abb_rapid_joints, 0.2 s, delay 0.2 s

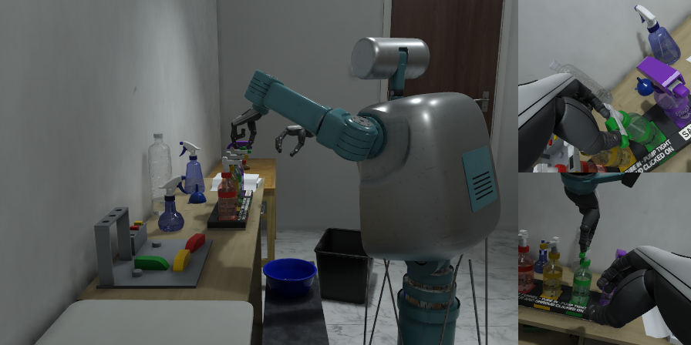R joints 68 32 -41 105 73 -55 27, 578 -28 950, -4 64 -77, 81 47 35, 32, tips 15 24 124, 21 70 125, 4 71 125. L joints 130 13 -109 76 78 -93 100, 651 125 980, 2 4 -100, -75 -66 -4, 15, tips 16 -27 123, 15 -68 125, 6 -45 63. Torso joints 169. Base. Camera -521 1212 1225, 69 -69 -21, -71 -71 -2
T_ROB_R: MoveAbsJ [68.0,32.4,-40.6,105.2,72.9,-55.2,26.8], vmax, fine, tool0;
T_ROB_R: g_MoveTo 31.8;
T_ROB_R: Set_thumb [15.1,23.5,124.2];
T_ROB_R: Set_index [21.4,69.8,125.4];
T_ROB_R: Set_middle [4.0,70.7,125.5];
T_ROB_L: MoveAbsJ [130.1,12.9,-108.5,75.9,78.0,-92.5,99.7], vmax, fine, tool0;
T_ROB_L: g_MoveTo 14.7;
T_ROB_L: Set_thumb [15.7,-26.9,123.3];
T_ROB_L: Set_index [15.3,-68.1,125.2];
T_ROB_L: Set_middle [6.4,-45.1,63.0];
Set_torso [169.3];
Set_base [0.0,0.0,0.0];

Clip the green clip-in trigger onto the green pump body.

T_ROB_R: Set_thumb [15.0,23.4,124.2];
T_ROB_R: Set_index [21.4,70.0,125.4];
T_ROB_R: Set_middle [4.0,70.7,125.4];
T_ROB_L: MoveAbsJ [131.4,12.3,-107.1,78.3,79.1,-94.9,101.8], vmax, fine, tool0;
T_ROB_L: g_MoveTo 16.4;
T_ROB_L: Set_thumb [15.7,-24.9,124.3];
T_ROB_L: Set_index [15.3,-68.8,125.2];
T_ROB_L: Set_middle [6.4,-43.1,70.0];
